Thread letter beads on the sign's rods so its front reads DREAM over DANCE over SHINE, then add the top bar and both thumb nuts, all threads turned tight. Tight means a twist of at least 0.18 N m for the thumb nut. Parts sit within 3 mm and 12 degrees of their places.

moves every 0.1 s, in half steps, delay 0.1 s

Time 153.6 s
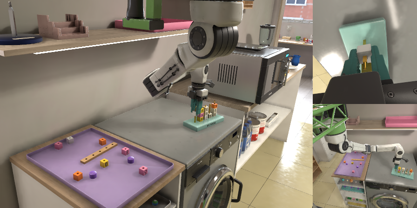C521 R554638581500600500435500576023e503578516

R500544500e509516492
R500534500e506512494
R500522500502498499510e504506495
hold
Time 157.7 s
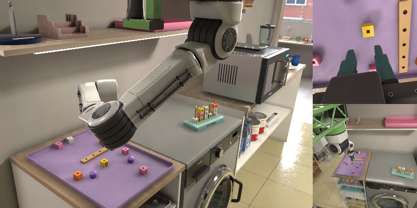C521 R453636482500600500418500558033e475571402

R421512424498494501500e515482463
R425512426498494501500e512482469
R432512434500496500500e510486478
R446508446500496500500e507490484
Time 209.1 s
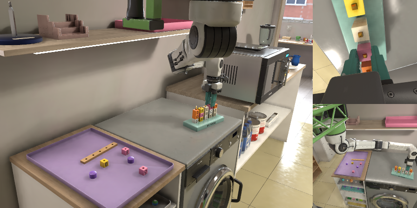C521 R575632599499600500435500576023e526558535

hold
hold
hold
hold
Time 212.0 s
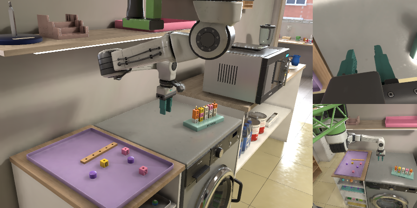C521 R510626553500600501567499575033e460553489

R437512454498538501500e469488441
R436510457500538500500e471484440
R436512457500540500500e473484439
R438512456500540500500e477482442
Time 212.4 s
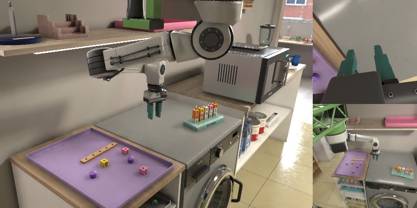C521 R497629544500600501585500553033e454550476

R438512456500540500500
R435510455500540500500
R435512455498540501500
R436512457498538501500
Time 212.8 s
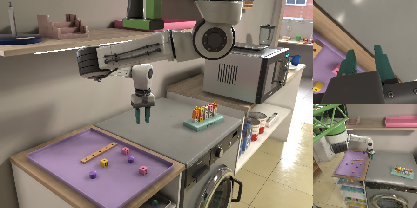C521 R483631534500600501597500526033e450546463

R438512456500538500500
R438510456500540500500e490480445
R437512454500540500500e493478453
R436512457500540500500
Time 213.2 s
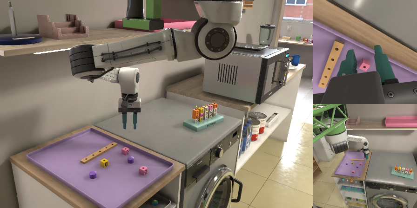C521 R470634525500600500600500497033e448543452

R435512455500540500500
R436510457500540500500
R438512456500540500500
R438512456500540500500e501490460
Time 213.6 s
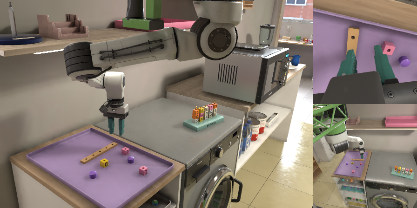C521 R456637516500600500595500468033e448541442

R439512457500538500500e501488467
R444510461500534500500
R456508470501526502500
R471504480501518502500
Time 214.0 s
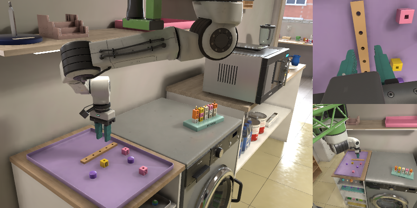C521 R445639508500600500584500446033e448540435

R487502489498510501500
hold
hold
hold
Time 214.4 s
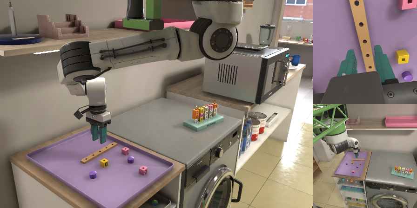C521 R443639506500600500582500443033e448540435

R500516500
R501534502
R503550501
R500556500
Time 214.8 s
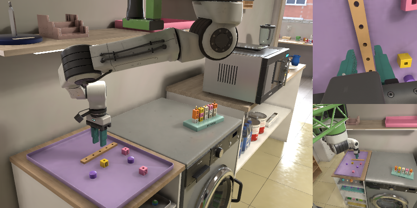C521 R443646506500600500582500443033e449544436

R500550500
R500536500e504516507
R502516499
R500504500
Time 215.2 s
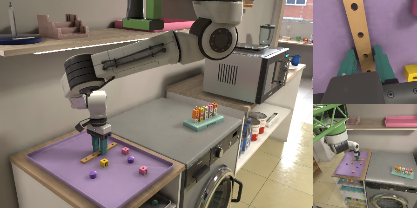C521 R443654506500600500582500443033e450549438

hold
R500500500500500500481
hold
hold
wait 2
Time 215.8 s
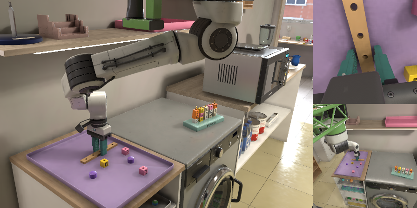C521 R443654506500600500582500443024e450549438

hold
hold
hold
R500480500
R503458501
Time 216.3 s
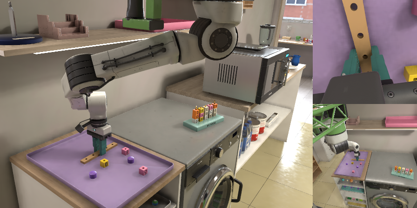C521 R443653506500600500582500443023e450548438

R509432507500502500500
R524420516
R553432534500504500500e489456516
R581456549500504500500e491476543
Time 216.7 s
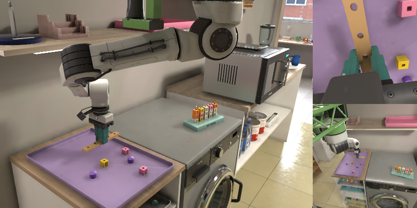C521 R449638510500600500581500441023e448539438

R594472560500506500500e493490562
R596476563500506500500e496496570
R596476563499506498500e499498575
R595476562499506498500e503500578
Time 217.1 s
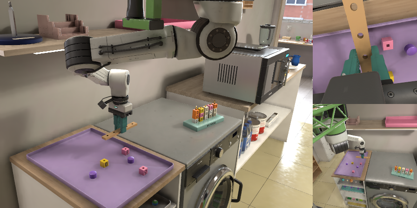C521 R469633523500600500579500438023e447538452

R595478562e507504582
R598478562500504500500e511502589
R598476562500506500500e518504592
R596476563502506499500e525502595
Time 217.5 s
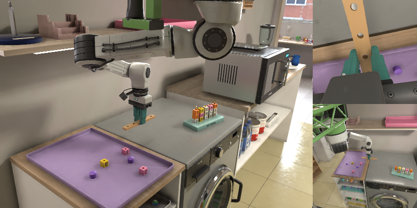C521 R489628536500600500576500435023e449539471

R595478562502506499500
R595478562500506500500
R595476562500506500500
R596478563500506500500e552502597
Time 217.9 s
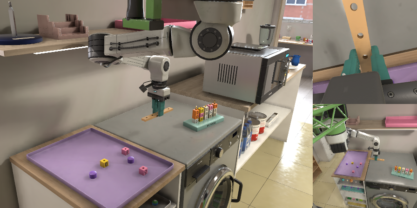C521 R509623549500600500574500432023e457540490

R598480562e557500594
R598484562502504499500e564502590
R596492563502506499500e567504584
R596496563502506499500
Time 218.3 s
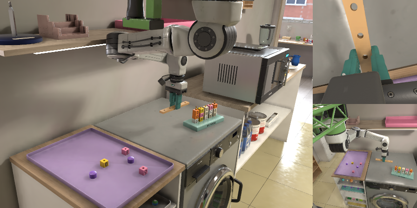C521 R530620563500600500571500430023e470540510

R598498562500506500500
R598498562500506500500
R598500562501506502500e592504568
R596500563503506501500e596500563
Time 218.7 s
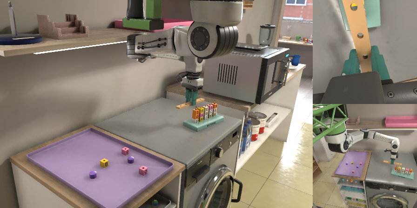C521 R550620576500600499568500427023e488542525

R594498563e595500553
R587498555502504499500e595504545
R568498543e575502532
R545500529502502499500
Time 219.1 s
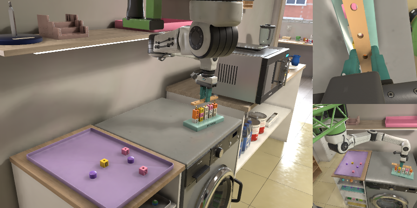C521 R569620587500600500566500425023e508543535

R521498515502502499500
hold
hold
R498500501
hold
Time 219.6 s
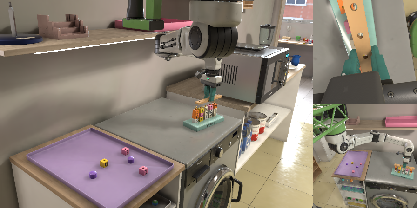C521 R571620590500600500565500424023e511543536

hold
hold
R494506506498500501500
R489512513
R487516517498498501500
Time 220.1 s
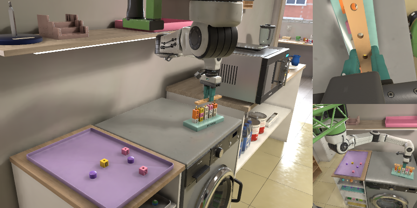C521 R570621591500600499565500424023e512544536

R486516515
R492518510
R498522504
R500522500
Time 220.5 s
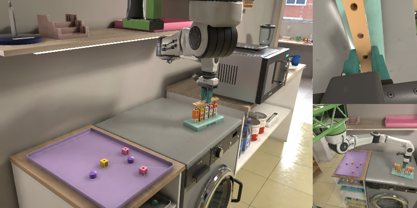C521 R568625593500600499566500425023e513546536

R500518500
R500514500
R502512499
R500510500
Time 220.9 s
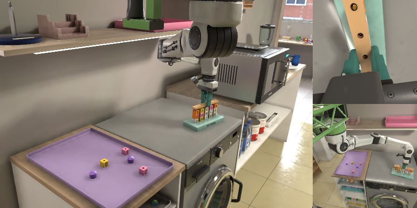C521 R568629593499600499566500425023e514548536

R500508500498500501512
R500506500
hold
hold
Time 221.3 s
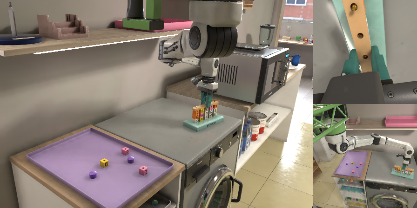C521 R568630593499600498566499425029e515549536

hold
hold
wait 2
R500480500
R498460497e486472504
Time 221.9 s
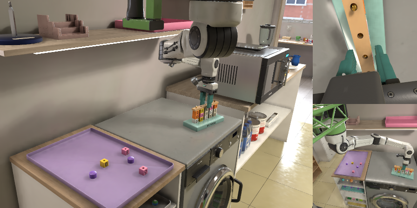C521 R568630593499600498566499425035e515548536

R489440486500492500500
R474436469500484500500
R452454447500474500500
R433482428500466500500e404488460
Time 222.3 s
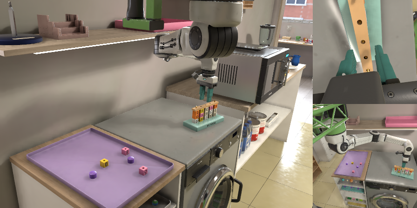C521 R564618589499600499571500430035e503542534

R424502417500460500500e398498447
R425506414500460500500e404502441
R425510414499460498500e411506437
R426514416499460498500e418508433
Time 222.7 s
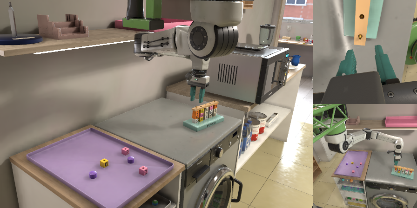C521 R549618572499600500588500452035e483542522

R426518416498460501500e420512425
R426520416498460501500e426512421
R426522416498460501500e431512416
R427522418500460500500e434510409
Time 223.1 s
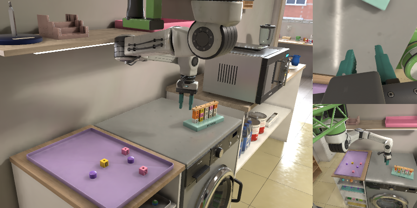C521 R533622554500600500598500480035e467544505

R427522418500462500500e441510405
R427522418500462500500e446510399
R427522418497460499500e453510395
R427522418497460499500e457504390
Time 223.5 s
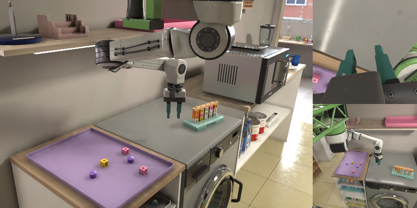C521 R518627537500600500600500509035e455546483

R427522418500462500500e466504385
R427522418500462500500e473502381
R427522418500460500500e481500379
R425522419500460500500e489494381
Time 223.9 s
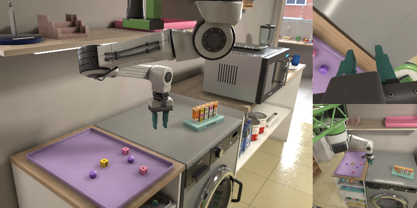C521 R502632520501600500593499537035e449547458

R425522419498460501500
R427522418498462501500
R429522421501464502500
R435520427501466502500e516488402
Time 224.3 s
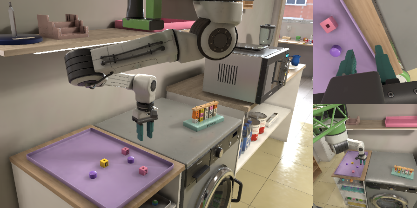C521 R487636502500600500579500562035e450545433

R452516443500472500500
R467510464500482500500
R482504483500490500500
hold
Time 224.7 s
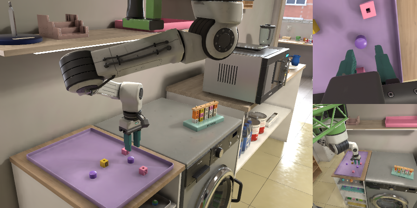C521 R477639492500600501567499575035e453544421

R499500498
hold
hold
hold
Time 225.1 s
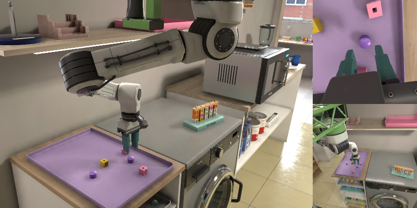C521 R477640491500600500566500575035e453544421

R503514501
R503530501500498500500
R502546499
R500552500
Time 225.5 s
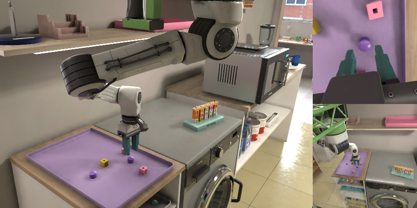C521 R477645491500600500565500576035e454548422

R500546500
R500534500
R502518499
hold
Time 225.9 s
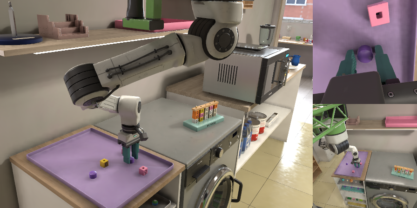C521 R477653491500600500565500576035e455553423

hold
R500498500500500500481
hold
hold
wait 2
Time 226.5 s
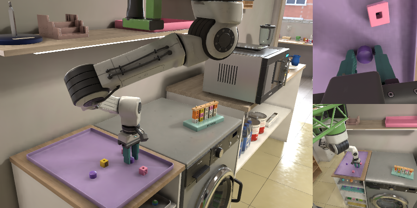C521 R477653491500600500565500576026e455553423

hold
hold
hold
R500482500e493482504
R501460502500498500500
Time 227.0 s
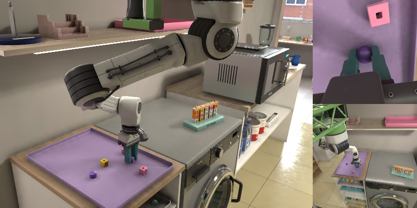C521 R477652491500600500565500576025e454552423

R508434509500494500500
R519420519500490500500
R540432546498480501500
R561456571498472501500e487524575
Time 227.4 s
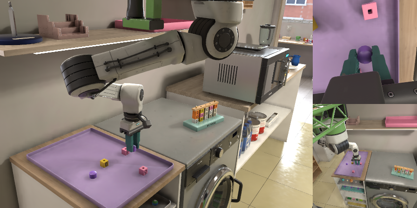C521 R481637496500600500559500581025e452547425

R573474587500468500500e493542600
R574478588500466500500e500548605
R576478587500466500500e508548607
R576478587500468500500e517546609
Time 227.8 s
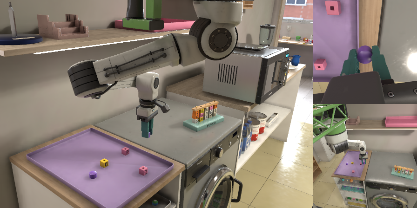C521 R497632514500600500537500593025e452556447

R573480587500468500500e524542609
R573480587502466499500e531536610
R573478587502466499500e536528609
R576478587500466500500e543524610
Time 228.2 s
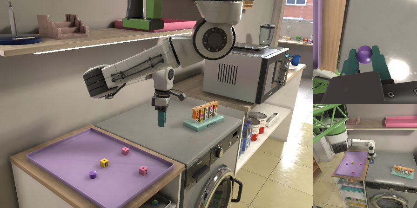C521 R512628533500600500514500599025e458564471

R576478587500468500500e549520608
R573478587501468502500e553514604
R573478587503466501500e557506599
R574480588503466501500e564502595
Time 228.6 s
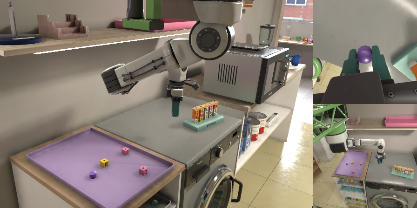C521 R528623551500600500489500599025e469567493

R573482587502468499500e569496591
R573484587502468499500e570492586
R572486585502468499500e574490579
R566490579501470502500e573488571
